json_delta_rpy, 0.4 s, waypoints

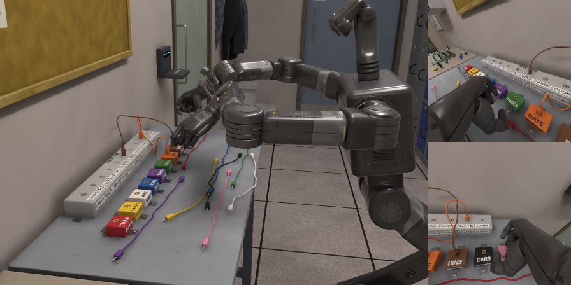R 648 -233 926, 23 37 -90, 89 -45 4, 20, tips 16 23 107, 17 71 108, 6 44 74, -10 40 66, -22 39 59. L 604 29 910, 44 -14 -89, -49 -86 -11, 20, tips 16 -23 107, 17 -71 107, 6 -44 74, -10 -40 66, -21 -39 59. Base. Camera 296 1335 1376, 14 -94 -32, -99 -15 1

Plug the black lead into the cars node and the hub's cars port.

{"right": {"position": {"x": -80.3, "y": 15.0, "z": -9.0}, "rotation": {"roll": -21.4, "pitch": 10.1, "yaw": 3.9}, "grip": 0.20, "thumb": {"thumb_x": 0.0, "thumb_y": 0.1, "thumb_z": 0.0}, "index": {"index_x": -0.1, "index_y": 0.0, "index_z": 0.2}, "middle": {"middle_x": 0.0, "middle_y": -0.5, "middle_z": -0.6}, "little": {"little_x": 0.3, "little_y": 0.1, "little_z": -0.5}}, "left": {"position": {"x": -44.4, "y": 76.9, "z": -4.8}, "rotation": {"roll": 16.9, "pitch": 17.3, "yaw": -8.5}, "grip": 0.20, "thumb": {"thumb_x": 0.0, "thumb_y": -0.1, "thumb_z": 0.0}, "index": {"index_x": 0.0, "index_y": -0.1, "index_z": 0.0}, "middle": {"middle_x": 0.2, "middle_y": 0.3, "middle_z": -0.4}, "ring": {"ring_x": -0.1, "ring_y": -0.1, "ring_z": -0.7}, "little": {"little_x": -0.2, "little_y": 0.0, "little_z": -0.1}}, "base": {"forward": 0.0, "left": -0.1, "turn_left": 0.0}}
